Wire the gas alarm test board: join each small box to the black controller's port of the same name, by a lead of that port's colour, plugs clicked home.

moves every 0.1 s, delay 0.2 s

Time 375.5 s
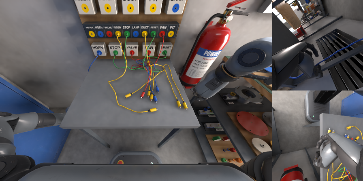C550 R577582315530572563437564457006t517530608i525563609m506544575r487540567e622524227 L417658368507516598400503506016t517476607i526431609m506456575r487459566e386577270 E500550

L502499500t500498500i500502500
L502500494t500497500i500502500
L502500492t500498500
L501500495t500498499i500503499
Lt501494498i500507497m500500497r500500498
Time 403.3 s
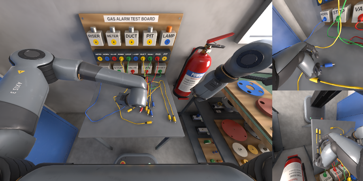C550 R577583315530572563437564457006t517530608i525563609m506544575r487540567e622524227 L485623325513596524592498460006t517470608i525438609m506456575r487460567e423543305 E500550

L507509500500496500500
L506509501500496500500
L505510501
L502511502500499500500
L501510502
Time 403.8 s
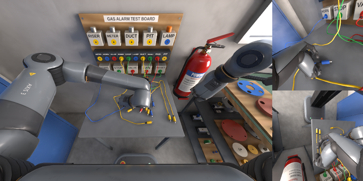C550 R577583315530572563437564457006t517530608i525563609m506544575r487540567e622524227 L488628325511596525594498466006t517470608i525438609m506456575r487460567e428548306 E500550

L501509501
L500506500
L500503500
hold
L499502500
